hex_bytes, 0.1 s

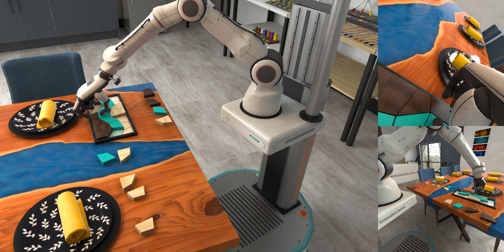R -429 776 1185, 1 100 1, -95 1 -32, 28, tips 23 32 155, 23 101 157, 9 63 101, -14 58 88, -31 57 80. Base. Camera 798, 0 57 82, 100 0 0

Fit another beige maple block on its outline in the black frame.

800800800800800800CBD800800800800800800800800800800800800800800800800800800
